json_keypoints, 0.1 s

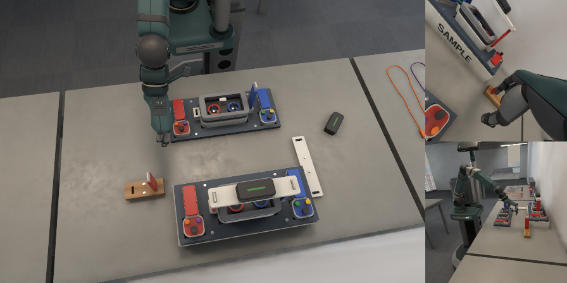R 198 562 143, 16 0 -99, 4 100 1, 35, tips 15 12 125, 15 80 125, 6 44 74. Base. Camera 139 894 826, -10 -38 -92, -98 20 3
{"arm": {"points": [179.0, 562.2, 261.7, 197.2, 534.8, 143.1, 199.5, 589.5, 143.5], "thumb": [15.2, 11.9, 124.6], "index": [15.0, 79.8, 125.4], "middle": [6.0, 43.6, 73.9]}, "base": [0.0, 0.0, 0.000]}

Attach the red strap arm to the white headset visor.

{"arm": {"points": [202.1, 618.9, 283.1, 223.2, 594.9, 164.6, 225.4, 646.0, 165.7], "thumb": [15.2, 14.9, 124.6], "index": [15.0, 78.8, 125.4], "middle": [6.1, 43.6, 74.0]}}
